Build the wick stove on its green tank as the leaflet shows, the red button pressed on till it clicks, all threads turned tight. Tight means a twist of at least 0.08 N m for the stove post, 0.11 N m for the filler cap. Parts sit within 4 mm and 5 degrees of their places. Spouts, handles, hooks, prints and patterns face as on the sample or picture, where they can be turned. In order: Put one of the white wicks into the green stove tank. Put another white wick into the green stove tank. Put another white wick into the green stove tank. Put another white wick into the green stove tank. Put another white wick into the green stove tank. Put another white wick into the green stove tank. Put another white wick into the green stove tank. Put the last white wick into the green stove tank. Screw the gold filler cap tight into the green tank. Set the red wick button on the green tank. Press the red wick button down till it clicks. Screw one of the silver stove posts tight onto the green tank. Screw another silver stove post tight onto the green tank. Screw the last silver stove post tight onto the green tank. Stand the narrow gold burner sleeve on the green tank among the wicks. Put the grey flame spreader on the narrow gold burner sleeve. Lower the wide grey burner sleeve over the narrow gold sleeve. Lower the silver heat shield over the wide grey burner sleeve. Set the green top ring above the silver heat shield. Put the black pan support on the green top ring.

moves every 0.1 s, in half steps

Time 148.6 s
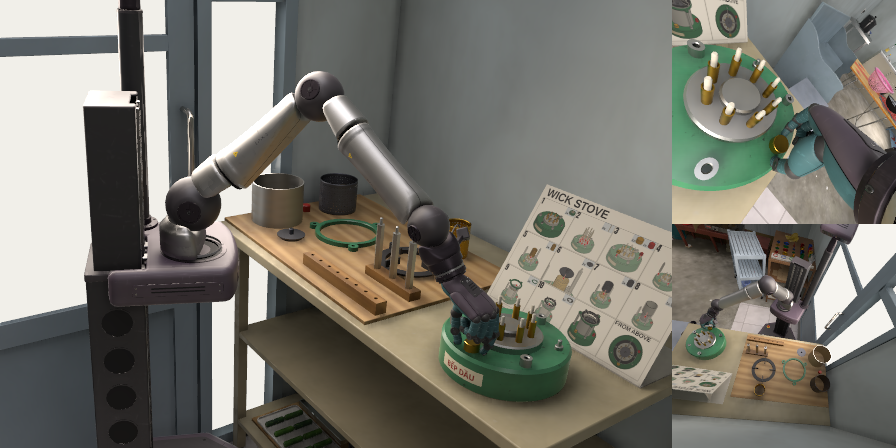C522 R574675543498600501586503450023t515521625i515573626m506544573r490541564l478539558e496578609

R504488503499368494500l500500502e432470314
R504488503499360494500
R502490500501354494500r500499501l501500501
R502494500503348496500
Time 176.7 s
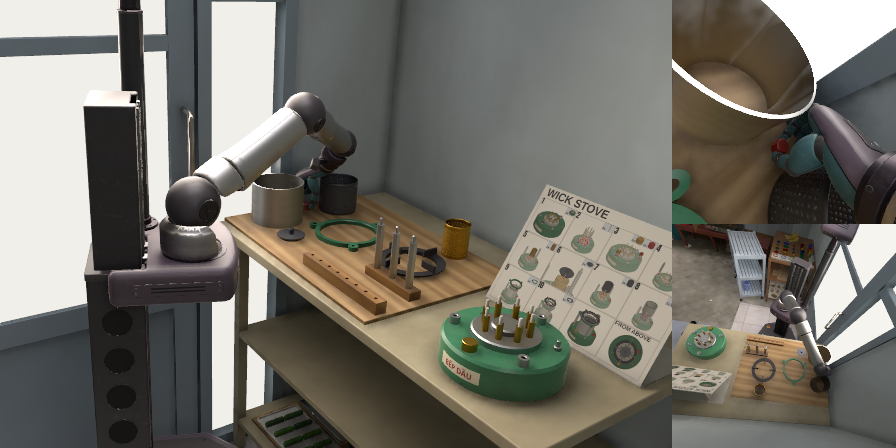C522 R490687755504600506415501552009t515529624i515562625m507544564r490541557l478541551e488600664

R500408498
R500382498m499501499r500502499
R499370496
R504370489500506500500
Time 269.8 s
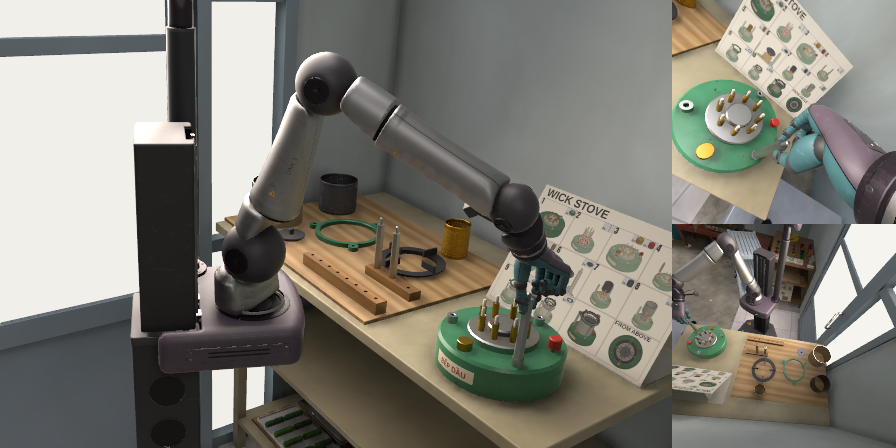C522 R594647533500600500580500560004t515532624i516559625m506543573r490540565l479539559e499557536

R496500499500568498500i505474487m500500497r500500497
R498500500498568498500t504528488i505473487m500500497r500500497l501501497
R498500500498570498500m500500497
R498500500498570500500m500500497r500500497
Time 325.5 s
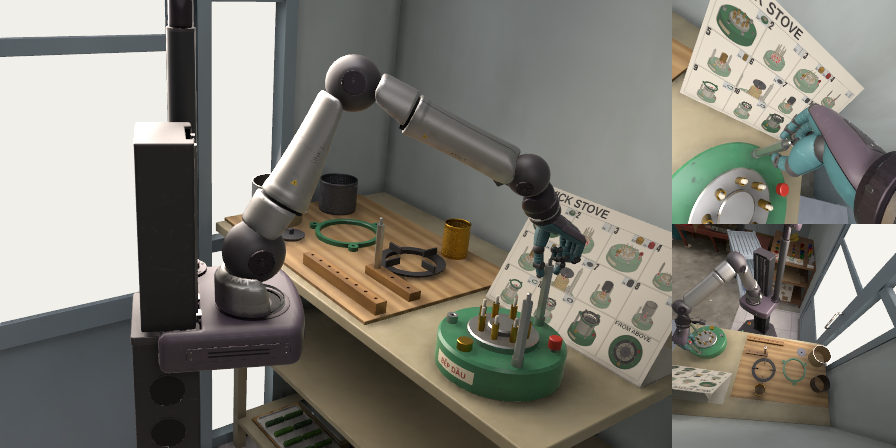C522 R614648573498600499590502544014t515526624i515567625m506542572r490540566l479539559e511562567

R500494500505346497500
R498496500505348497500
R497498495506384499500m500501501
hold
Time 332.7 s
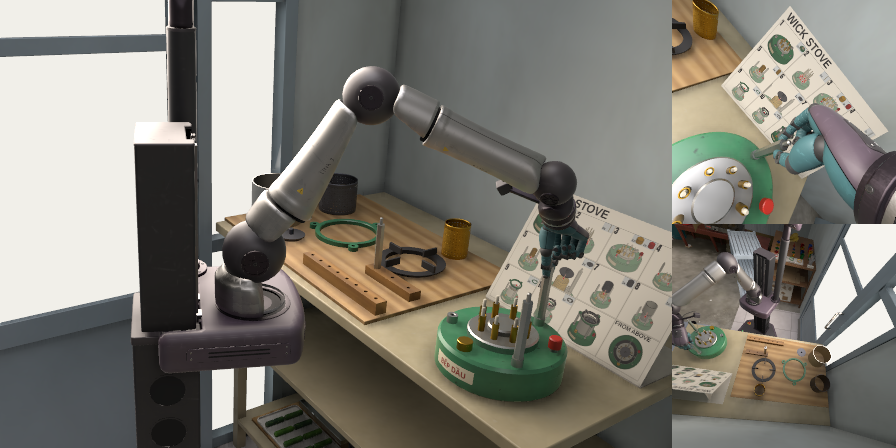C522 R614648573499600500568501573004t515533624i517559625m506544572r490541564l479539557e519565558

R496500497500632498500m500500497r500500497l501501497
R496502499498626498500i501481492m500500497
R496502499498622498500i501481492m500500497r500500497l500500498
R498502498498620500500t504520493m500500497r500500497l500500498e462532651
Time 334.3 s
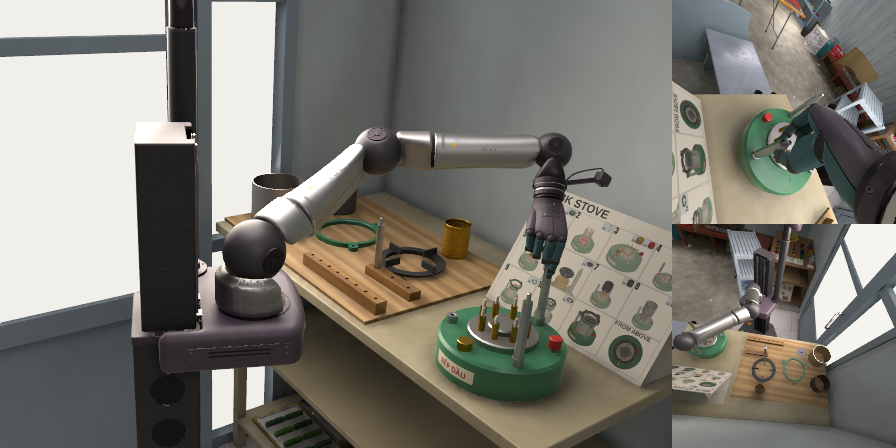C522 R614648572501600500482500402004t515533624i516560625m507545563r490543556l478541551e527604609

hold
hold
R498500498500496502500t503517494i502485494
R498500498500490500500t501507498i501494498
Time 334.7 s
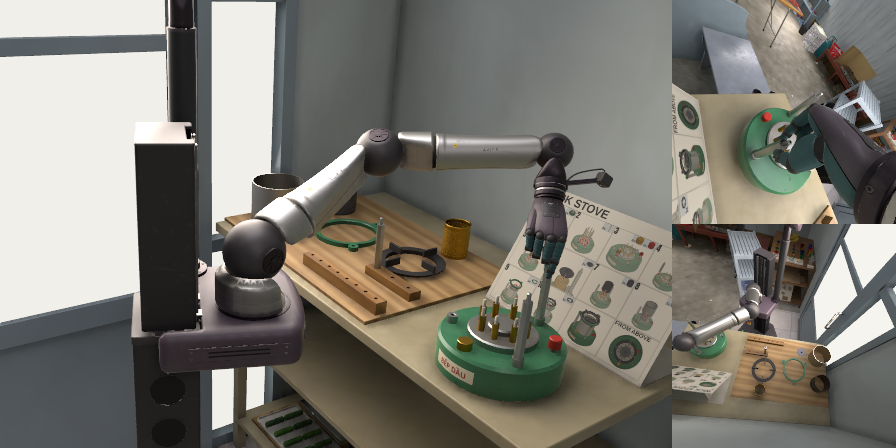C522 R614648572500600500481500402004t515533624i516560625m507545563r490543556l478541551e528605608

R498500498500480500500t500499500i500501500
R498500498500466500500t500497500i500503500
R500500498500430500500t500495500i500504500e438464533
R500500498500392500500
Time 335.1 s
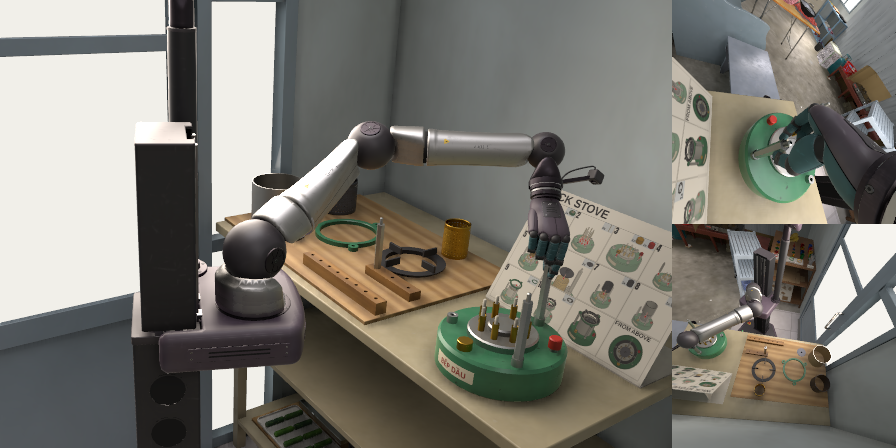C522 R614648572500600501505501400010t515529624i516563625m507545563r490543556l478541551e524602611

R498500498500362500500m500500502r500499501l500499501
R496500497500350498500i500502500m500499505r500499504l500499504
R498504498500346498500i499502500m500500506l500499503
R498506498500348498500r500499507l501499506
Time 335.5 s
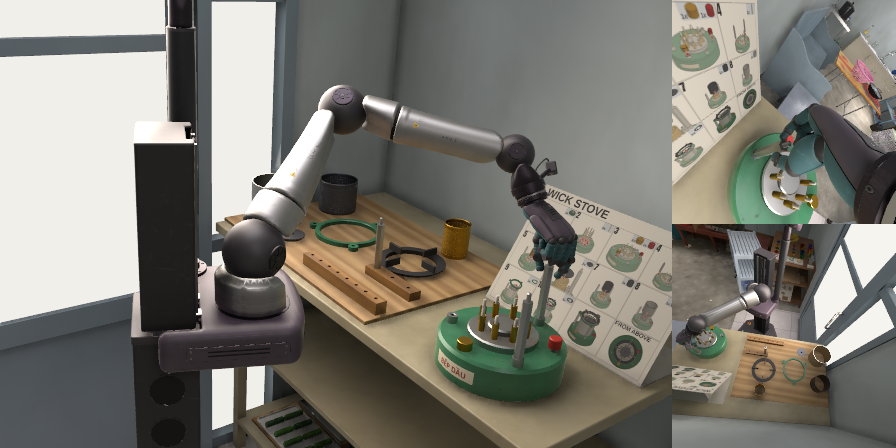C522 R614648572499600502568502426012t515527624i516566625m507544567r490542559l478540554e508584609

R498504498498354498500m500501504e472362335
R498500500499362496500r500499505
R498496502501370494500r500500502l500500502
R500492502501372494500m499500502r500500502
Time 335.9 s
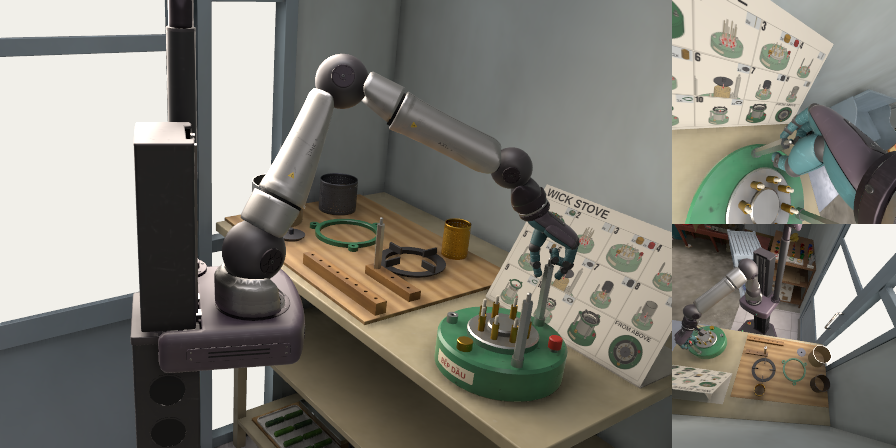C522 R614649572497600500600503503013t515527624i515567625m507545571r490541565l479540559e506565583

R500490502503372495500r500500501e537478356
R500490502503364495500
R500492502505354497500m500500501
R500494502505346497500
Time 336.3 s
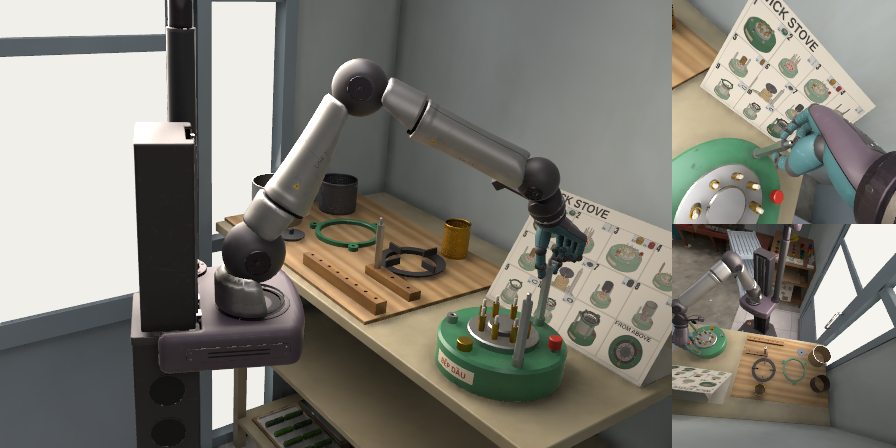C522 R614648573499600498572502569013t515527624i515567625m506544573r490540566l478540559e514563562

R500496498507348497500m500499501
R499496496506384499500
R497498495m500499501
Rm500500501
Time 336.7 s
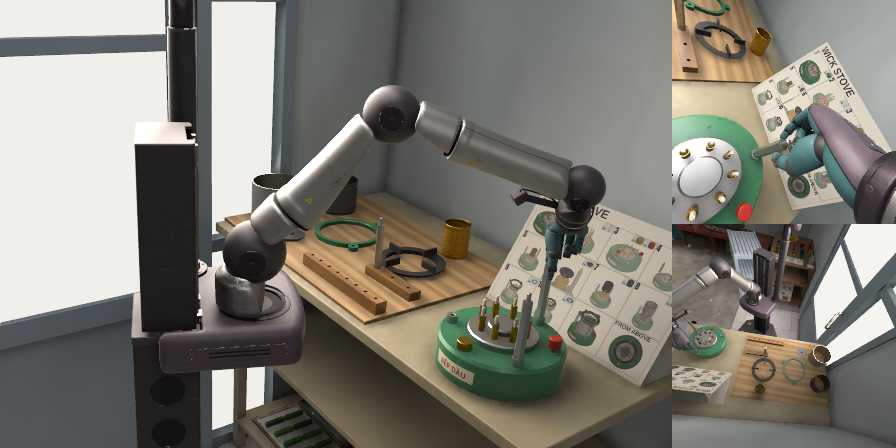C522 R615648573500600500523500597013t515527624i515567625m506543573r490540566l478540559e527572553

R494500499502490500500
hold
hold
hold
R498500500500502500500t499504500i500496500
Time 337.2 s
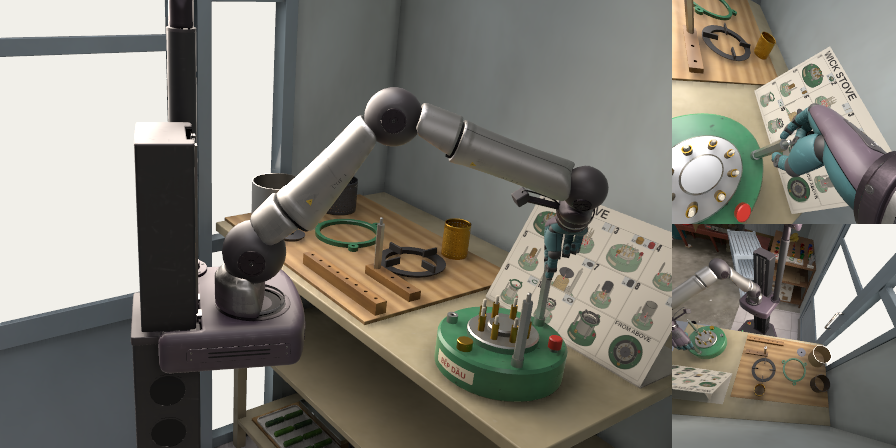C522 R614648573500600500519500598013t515527624i515567625m506544574r490540566l478540559e528573552

R498500500500504500500
R498500500500508500500i500496500
R498502500500512500500t500504500i500496500
R498502500500518500500i500496500
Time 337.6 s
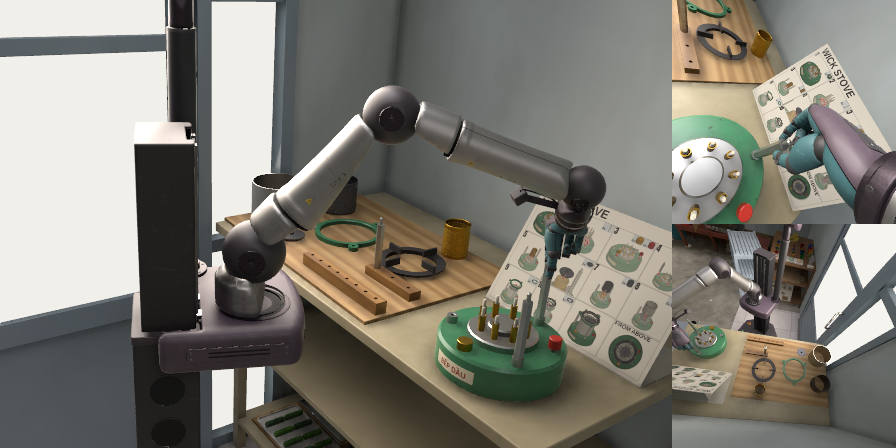C522 R614648573500600500522500598007t515531624i515562625m506544574r490540566l478540559e528572553

R498502500500530500500t500499500i500495500e478482516
R498502500500562500500t501505499i501495499
R498502498498598500500t502517494i502485494m500500497r500500497l501500498
R498502498498624500500t504527490i505477490
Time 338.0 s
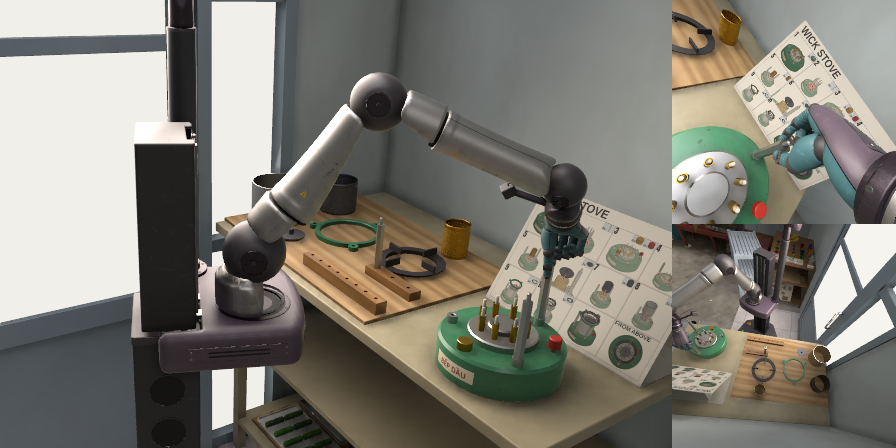C522 R614648573499600500555501583004t514532624i516559625m506544573r490540565l479540558e522568556

R496500497500636500500t504528488i505476488m500500497r500500497l501500497
R496500497500634498500t504528488i505475488m500500497r500500497
R498500498500628498500m500500497r500500497l500500498e436488608
R498500498498624498500m500500497r500500497l500500498
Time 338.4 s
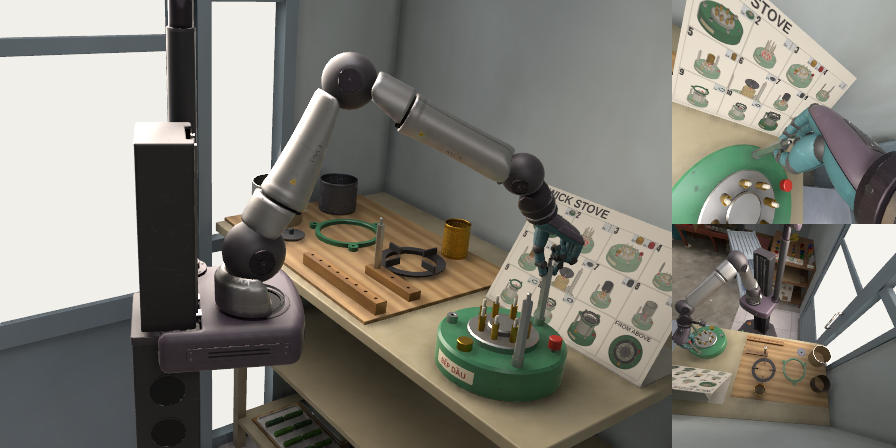C522 R614648572499600501594501534003t515534623i516559625m506544570r490540562l479540556e509562567

R498500498498620498500t504526489i505474488m500500497r500500497l500500498
R498500498498622500500
R498500498498628500500m500500497r500501497l500501498e491600690
R498498498496636499500
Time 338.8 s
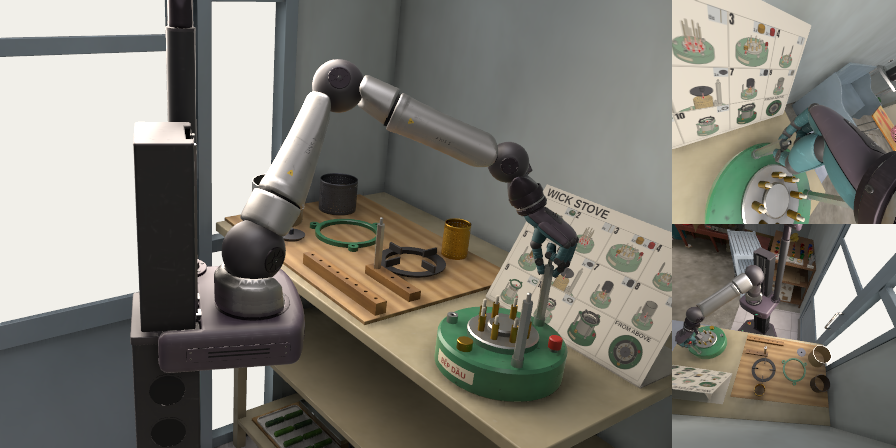C522 R614648572498600502592502460003t516533624i516559625m506544566r490541558l479540553e505569592

R498498500494642499500m500500497l500501498
R498498500494644499500
R498498500496644499500m500501498r499501499l500501499
R498498500496636499500
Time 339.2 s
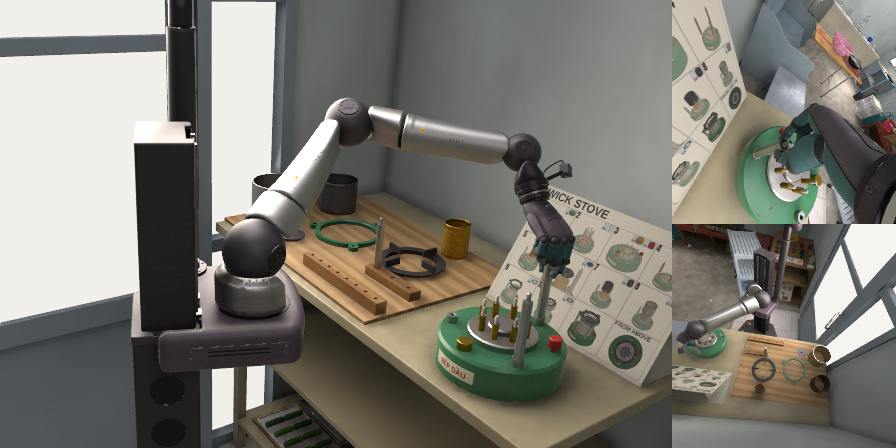C522 R614648572500600502538502407004t513533624i516559625m506545564r490542557l478541552e512591613

R496500499496612501500
R496500497498584502500m500500499r500501499
R495500497500564502500t509527489
R495498497500550502500
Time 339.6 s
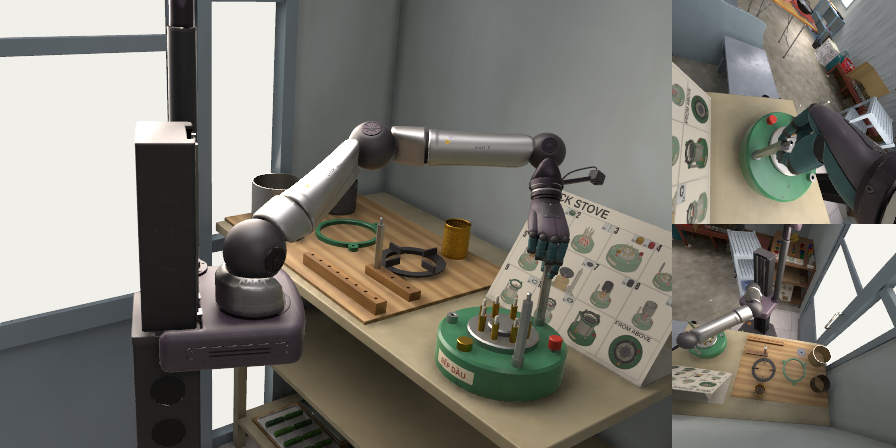C522 R614648572501600500491500400003t510534623i517559625m506545563r490542556l478542551e524602611

R495498497500534502500
hold
Rt511528488i504475488
hold
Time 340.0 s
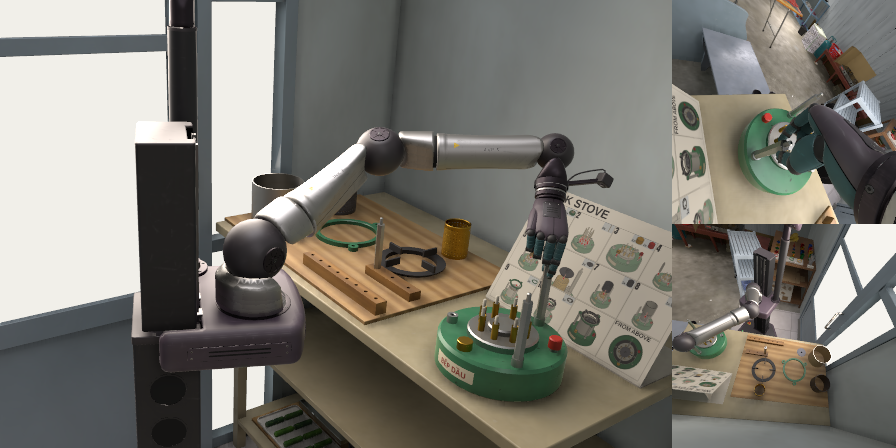C522 R614648572500600500480500402004t510533623i517559625m506545562r490543556l478542551e528604608

hold
Rt508519493i502483493
Rt502505499i501496499
Rt500499500i500501500
R496500499t500497500i500504500
Rt501495500i500505500m500500501r500500501l500500501
Rt503495500i499506500m500499505r500500503l501498503
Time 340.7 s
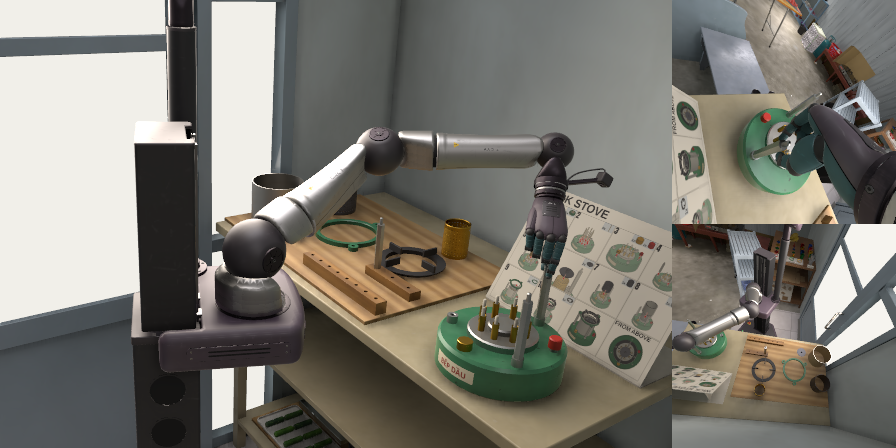C522 R614647572500600500480500402009t510530624i516563625m506545563r490542556l478542551e528604608

Rt504497500i499504500m500499506r500499503l500499503
Rm500500506r500498507l501498505
Rm500501504
Rm500501504r500500504l500500503
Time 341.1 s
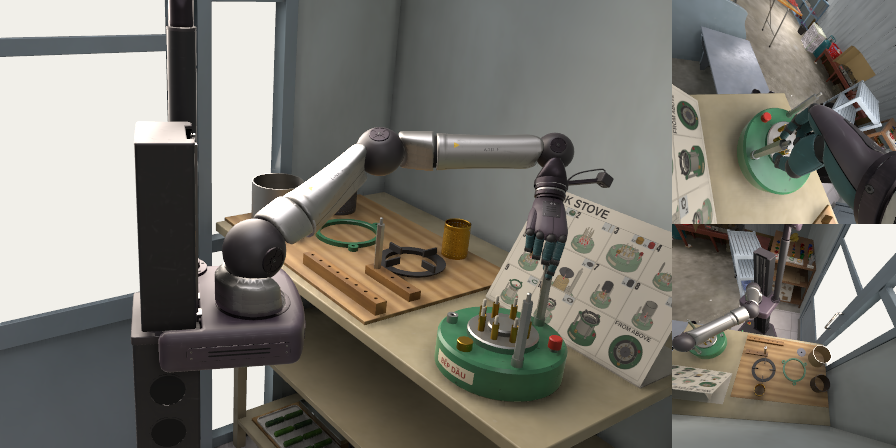C522 R614648572500600500480500402014t514527624i515567625m506544569r490541562l478540556e528604608

Rt501500501m500500502r500500502l500500502
Rm500500502r500500502l500500502
Rm500500502
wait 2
R498500498500498500500m500499501
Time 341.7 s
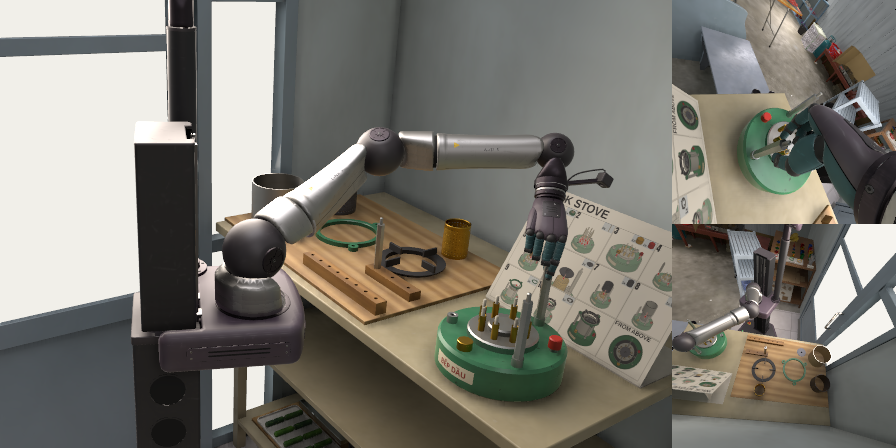C522 R614648572500600500480500402014t515527625i515567625m507545573r490540566l478539559e528604608

R497498495500494500500
R497498495500484498500
R497500495500474498500m500500501e474490517
R498500498500442498500
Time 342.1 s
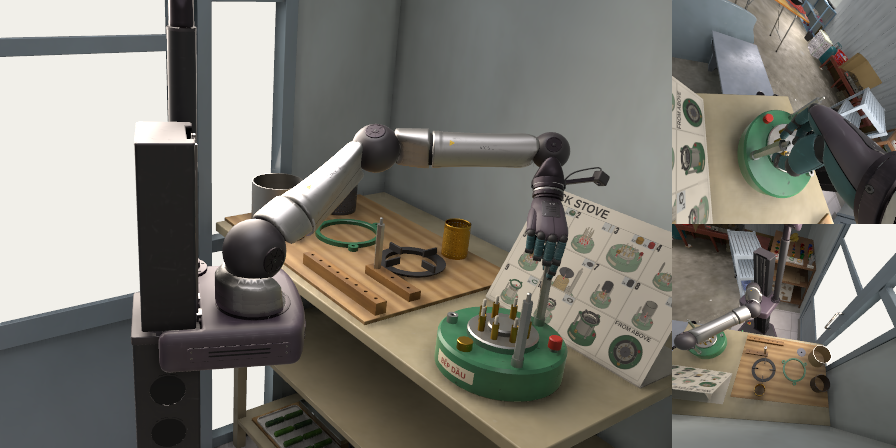C522 R614647572500600500487500401013t515527625i515567625m507544574r490540566l478539559e526603609

R500500498500404500500
R500500498500372500500e396414522
R498500498500356500500
R496502497498350498500
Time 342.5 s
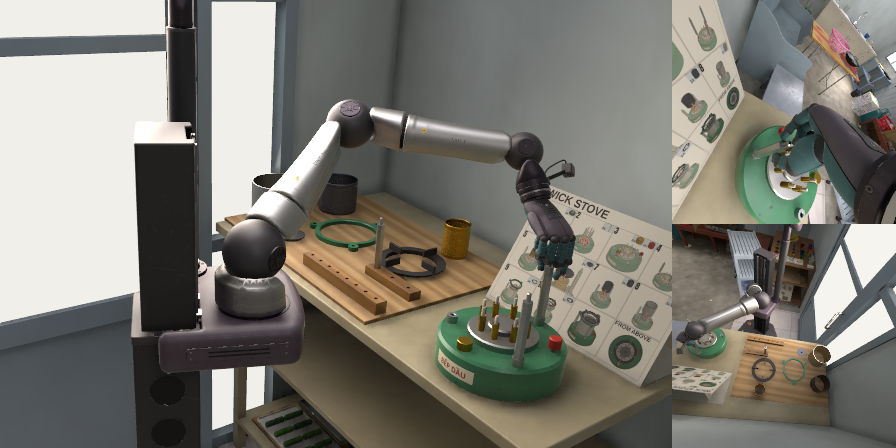C522 R614647572499600501553502415014t515527625i515567625m507544574r490541566l478539559e513592613

R496502497498348498500
R498502498499380496500
R498498500499424496500
hold
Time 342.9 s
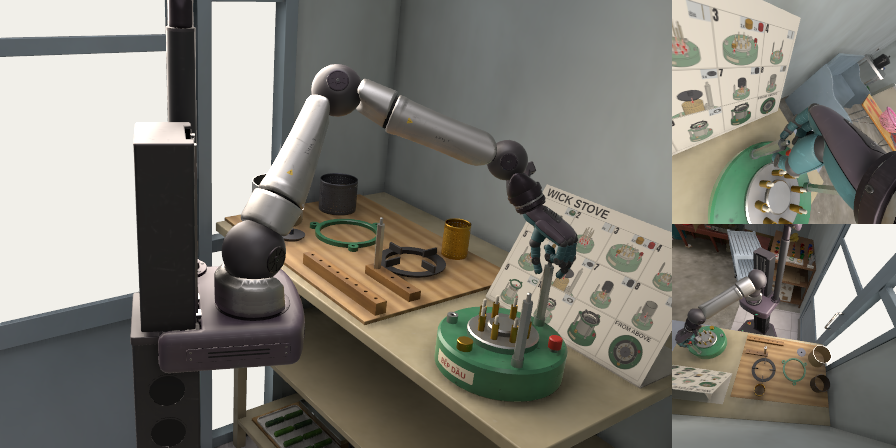C522 R614648572500600501592501461014t515527625i515567625m507544574r490540566l478539559e505572597

hold
R498500498
hold
hold
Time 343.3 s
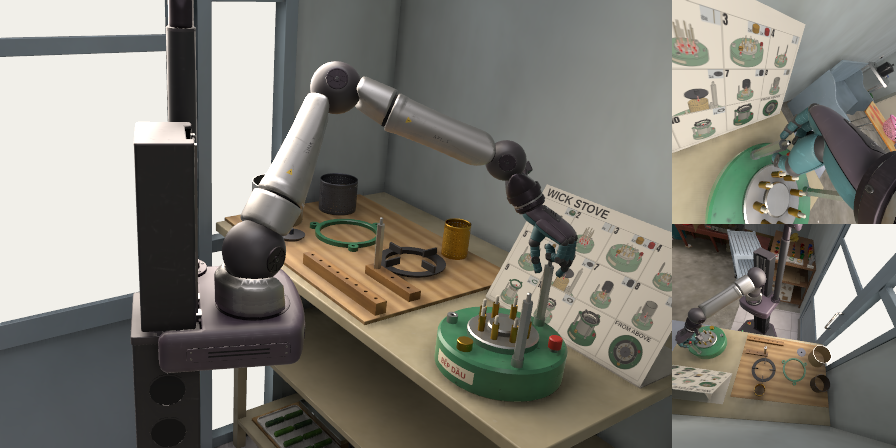C522 R614647572500600500593500464014t515527625i515567625m507544574r490540566l478539559e504570595

hold
Rt500503500
Rt501506500i500497500
hold
Rt500505500i500497501
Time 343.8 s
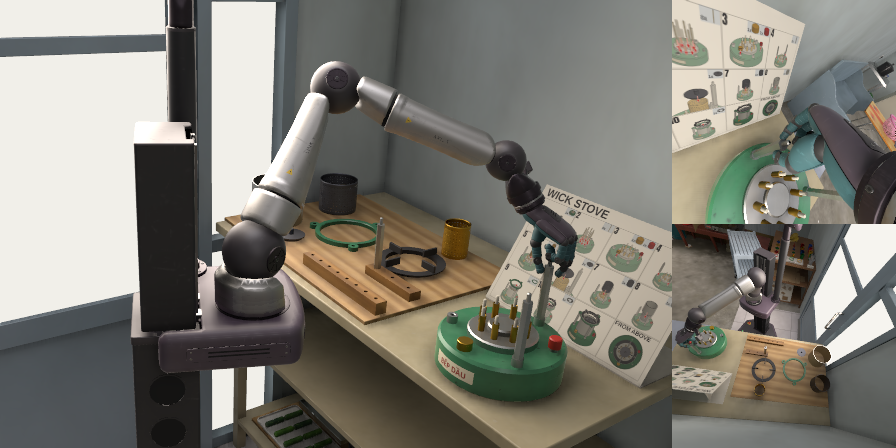C522 R614647572500600500593500464008t515531625i515565625m507544574r490541566l478539559e504570595

Rt500500499i500496501
Ri500495500
Rt500499500i501493500
hold
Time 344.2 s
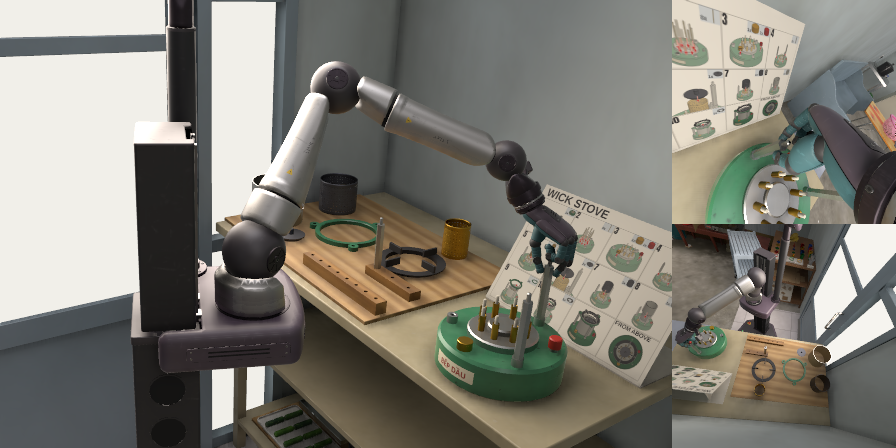C522 R614647572500600500593500464007t515530624i516561626m507544574r490540566l478539559e504570595

Rt501508498i502490497m500500499
Rt502519494i503481492m500500497r500500497l501500498
Rt503526490i505474487
Rt503524491i504476489m500500497r500500497l501501497
Rt502518494i503481493m500500497r500500497
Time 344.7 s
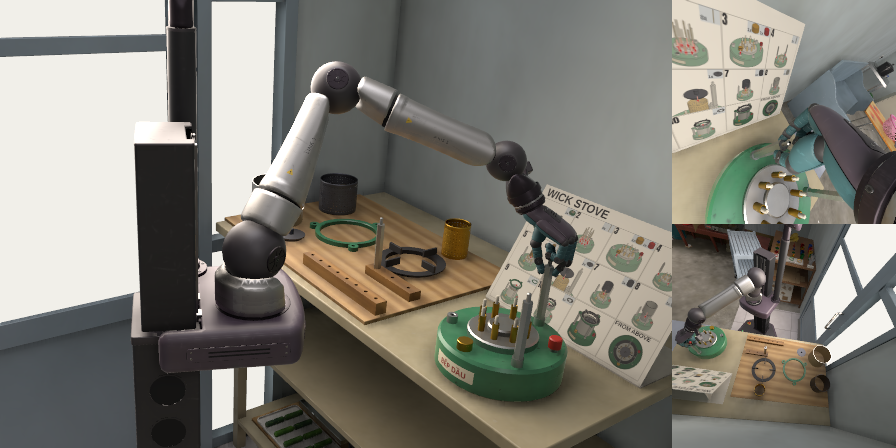C522 R614648572500600500593500464004t514533624i516558625m507544572r490540563l479540557e504570595

Rt503520493i504479491m500500497l501500498
Rt503523491i504476489m500500497r500500497l500500498
Rt503520493i504478491m500500497l500500498
Rt502516495i501483493m500500497r500501497l500500498
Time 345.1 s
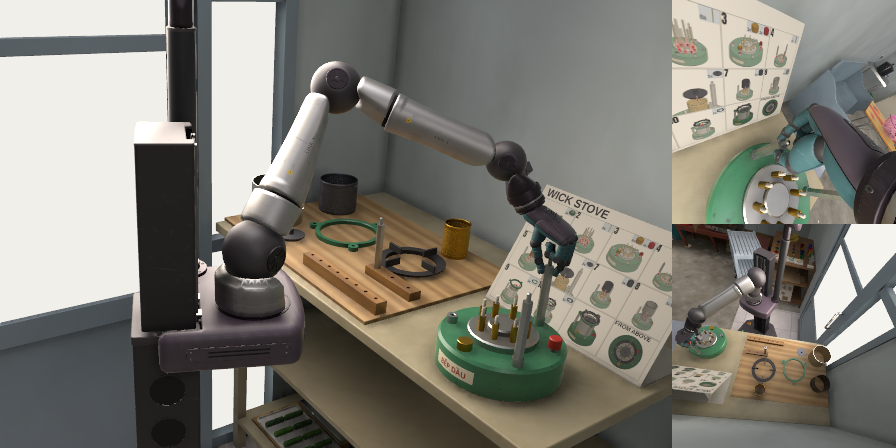C522 R614648572500600500593500463003t516533624i519559626m507544568r490540560l479540554e504570595

R498500500500504500500m500500497l500501498
R498500500500520500500t502518494i501481492m500500497r500501497l500501498
R496500497500536500500t503516495i503482493m500500497l500501498
R496500497500546500500t504519494i504479492m500501498r500501498
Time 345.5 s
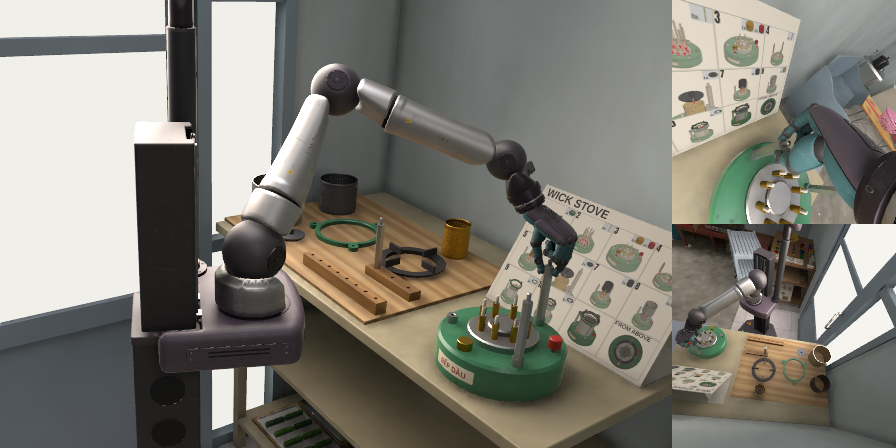C522 R614648572500600501590500456004t514533624i517559626m507544564r490541557l478541552e504573599

R498500500500550500500t504522492i503476490l500501499
R496500497500552500500t506525490i504474488m500501499r499502499
R498500500500550500500t506521492i501478490
R498500498500542500500t508519493i501479491
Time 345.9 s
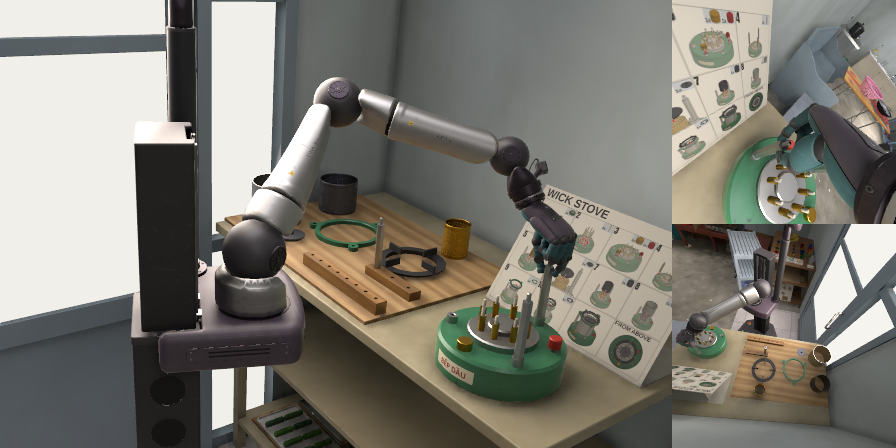C522 R614648572500600501577500436004t511533624i518559626m507545563r490543556l478542551e506581607

R495500497500532500500t511522492i504477490
R498500500500522500500t510525490i504475488
R502500502500518500500t508528488i500471485e511526516
R502500500500518500500t509528488
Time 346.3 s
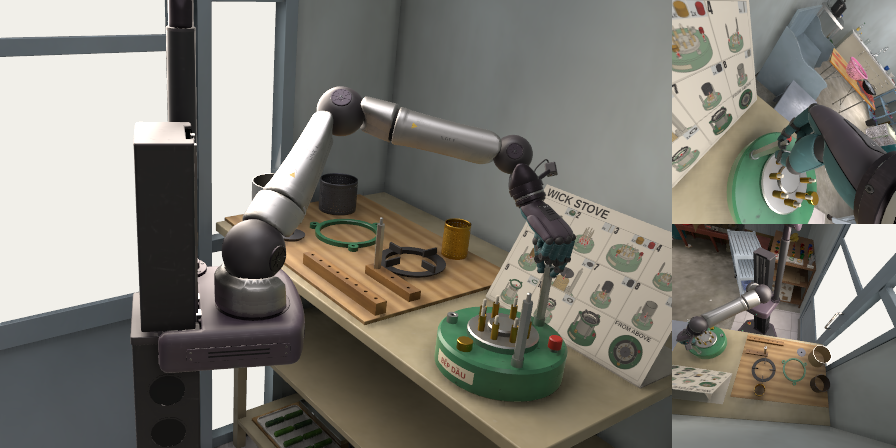C522 R614648572500600500563500423003t512534623i517558625m507545562r490543556l478542551e508586611

R500500500500520500500i504473486
R500500500500530500500t512528488i505473487
R500500500500538500500
R500500500500536500500
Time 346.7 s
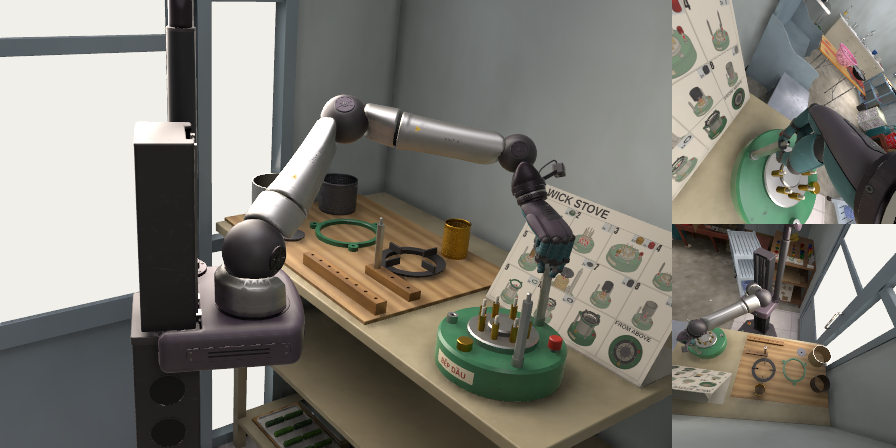C522 R614648572500600500552500414002t510534623i516557625m507545562r490543556l478542551e510590613

R500500500502528500500
R500500500502522500500t515528488i505474487
R498500500502520500500
R498500500500518500500
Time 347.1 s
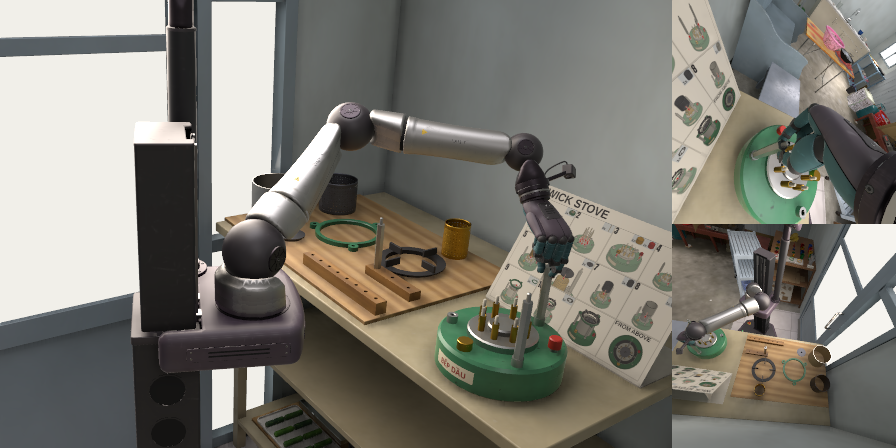C522 R614648572500600500540500408002t509534623i517557625m507545562r490543556l478542551e513594614

R500500500500518500500t509527489i504473486
R500500500500518500500
R500500500502518500500
R498500500502518500500
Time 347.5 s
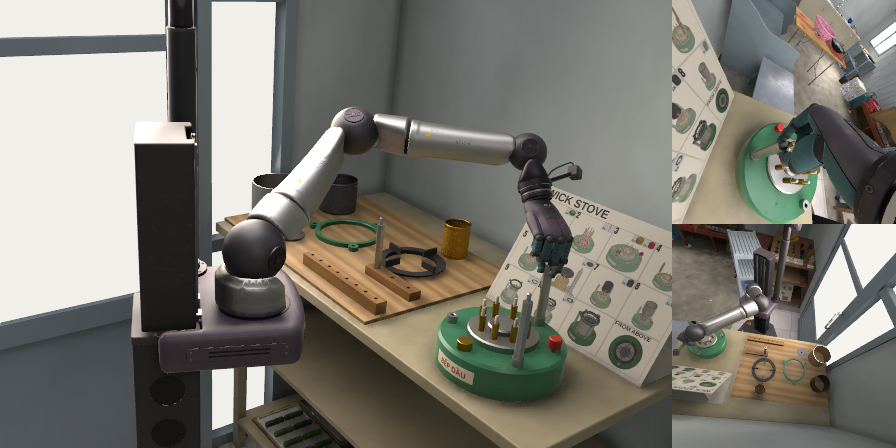C522 R614648572500600500531500405000t506536622i518556625m507545562r490543556l478542551e515596614

R498500500502518500500
R498498502502516500500
R498498502502520500500
R498498502502530500500
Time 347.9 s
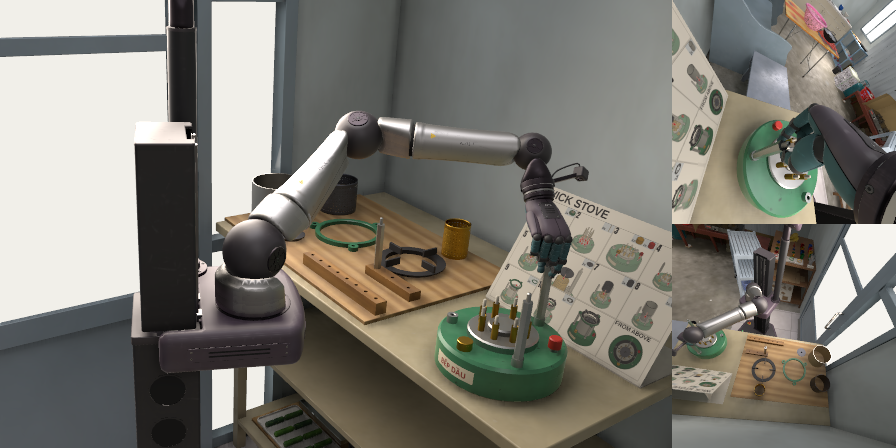C522 R614648572501600500520500402000t505538622i518556625m507545562r490543556l478542551e517598614

R498498502502540500500
R498498502502548500500
R498498502502546500500
R498498502502534502500
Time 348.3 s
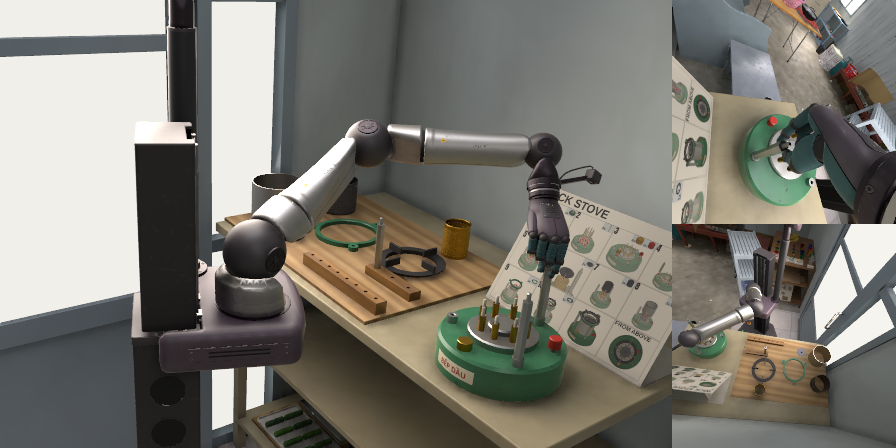C522 R614648572501600500497500400000t502540621i518555625m507545562r490543556l478542551e523602611

hold
hold
hold
hold
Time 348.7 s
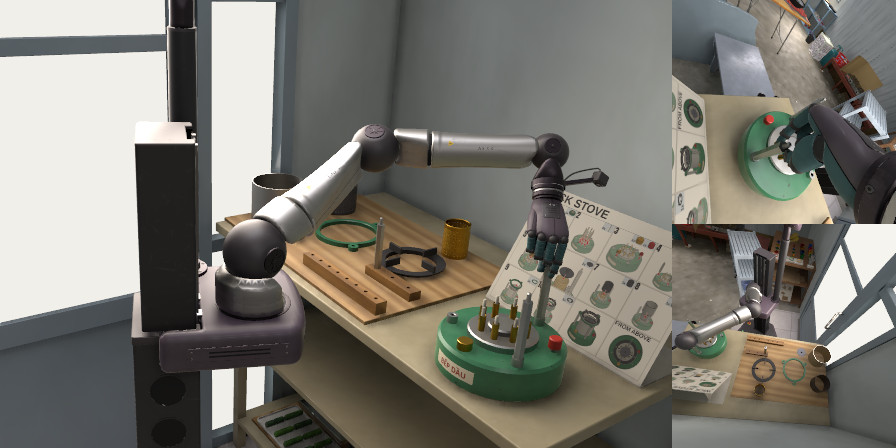C522 R614648572501600499489500401000t501540620i519555624m507545562r490543556l478542551e526603610

R498500498500500500500
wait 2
R498500500
hold
R498500498500500500500
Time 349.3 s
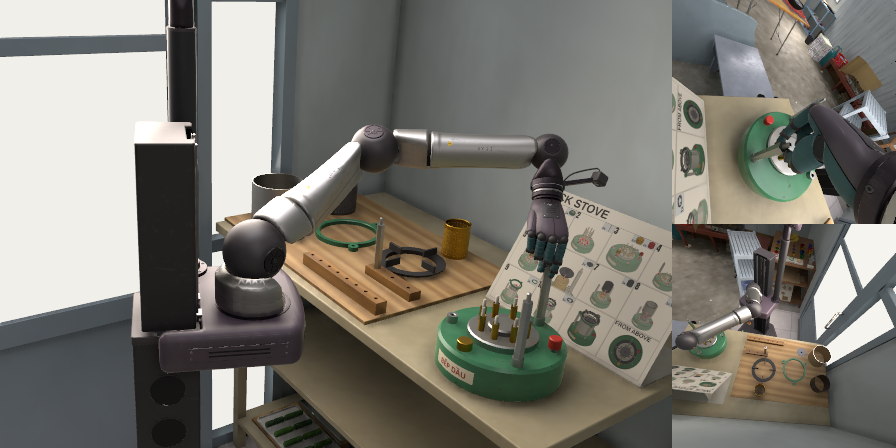C522 R614648571501600499488499401000t501540620i519554624m507545562r490543556l478542551e526603610

hold
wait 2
Rt515520493i502478489m500500501r500500501
Rt512510497i501488494m500499504r500499504l501498502
Rt509496502i499504500m499500507r501496505l501497504
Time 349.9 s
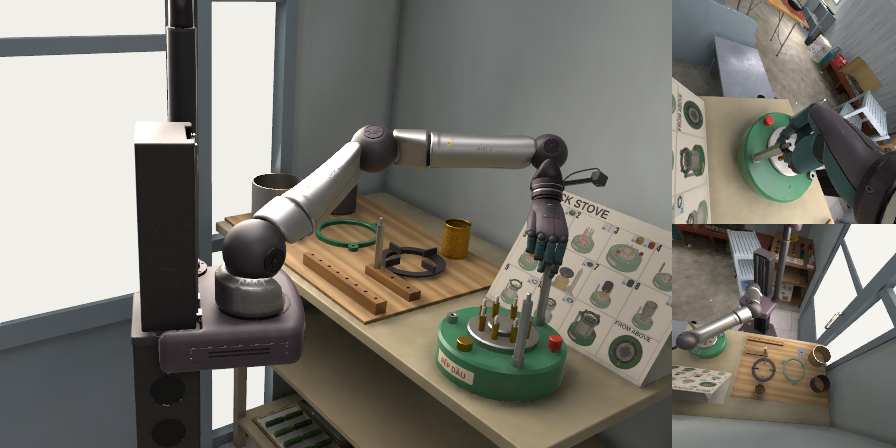C522 R614648571501600498489498401000t501539620i519554624m507545564r490543557l478542551e525603610

Rt507489503i498513501m499499509r500498508l501498507
Rt509488504i497514502m500500506r500499506l500499506
Rt511488503i496511501m500499505r500500504
Rt513493502i498504500m500500502r500500502
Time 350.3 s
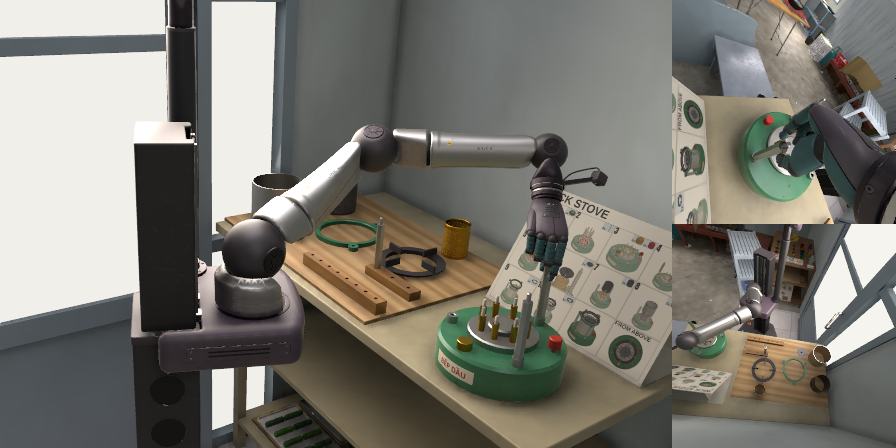C522 R614648572501600498489498401013t509527624i516567626m506544572r490540565l478539558e526603610

Rt507498501i499500500l501500501
Rt502501500m500500501r500500501
Ri500499500
hold
R498502498t499501500
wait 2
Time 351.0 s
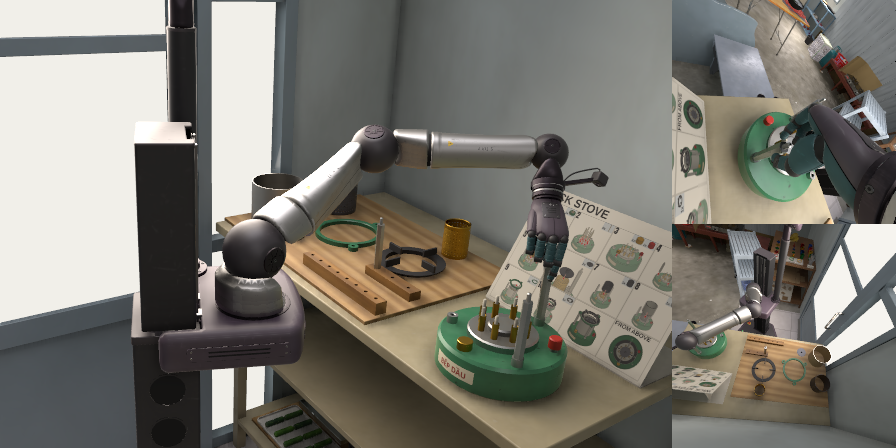C522 R614648571501600498488499401014t515526625i515567625m506544574r490540566l479539559e526603610

Rt500502500
hold
R496498501504496501500
R495496507507492504500
R495494507507482504500t499501499
R497496505504472503500
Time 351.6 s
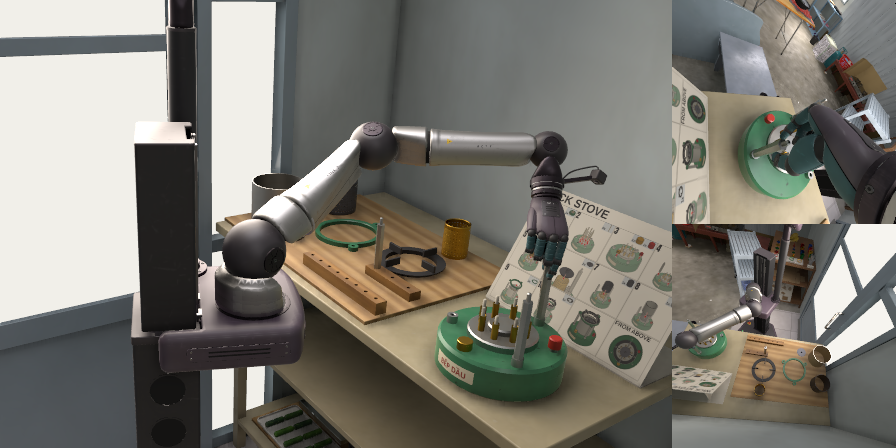C522 R614647573500600501494501400013t515528624i515567625m506544574r490540566l479539559e525602610

R498500502502440500500t500499500
R498500498502406498500
R498500498502378498500
R499500496501364496500e409388474
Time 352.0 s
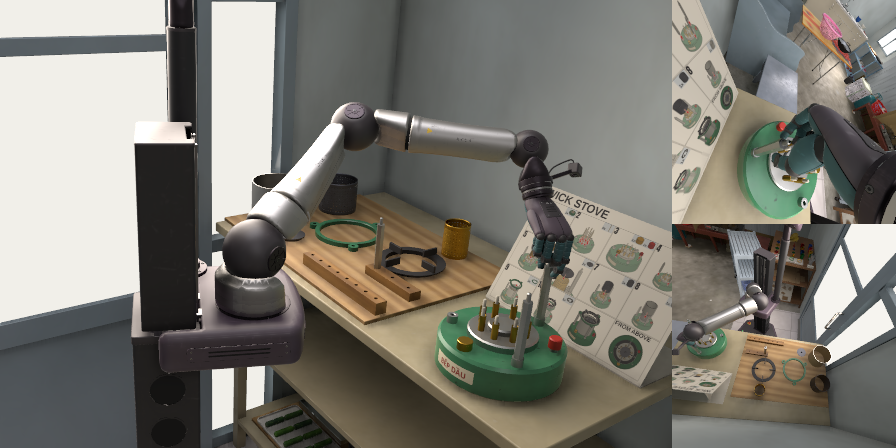C522 R614647573498600503542503409014t515527624i515567625m506544574r490540566l479539559e515593612

R499502496501360496500
R498504498501360496500
R498502498499392496500
R498498498499434494500
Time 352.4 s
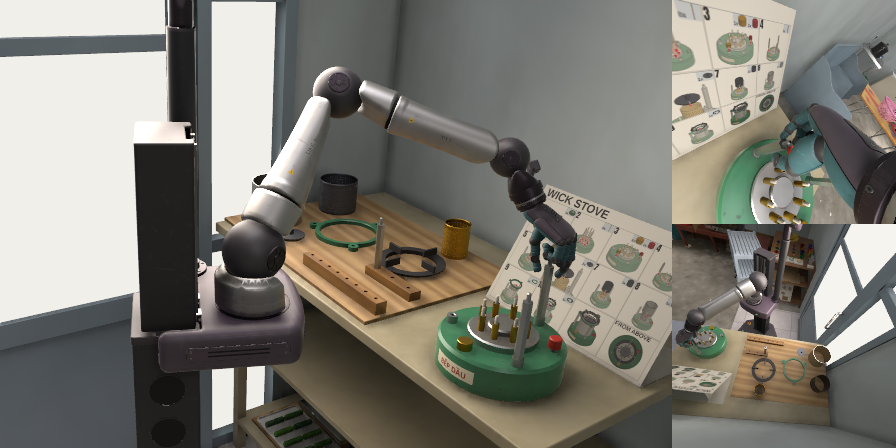C522 R614648573497600502588503452014t515527624i515567625m506544574r490540566l479539559e505573599

hold
hold
R498500500
hold
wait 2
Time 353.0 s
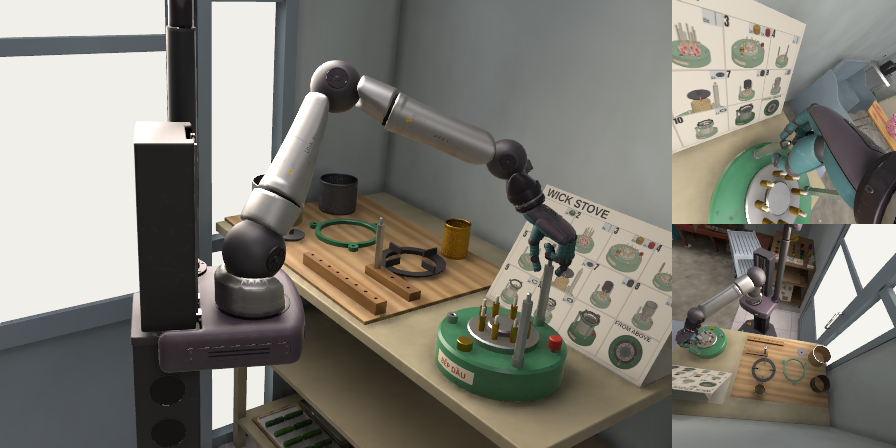C522 R614647573499600502593501464014t515527624i515567625m506544574r490540566l479539559e504570595

R501502496
R502502492
hold
hold
hold
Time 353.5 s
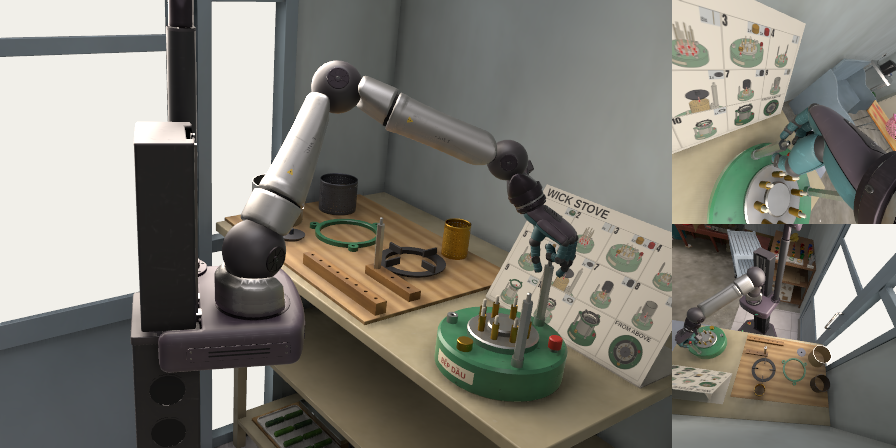C522 R614647572499600502593501464014t515527624i515567625m506544574r490540566l479539559e504570594

hold
Rt500505500i500495500
hold
Rt500505500i500495500
Rt500505500i500495500
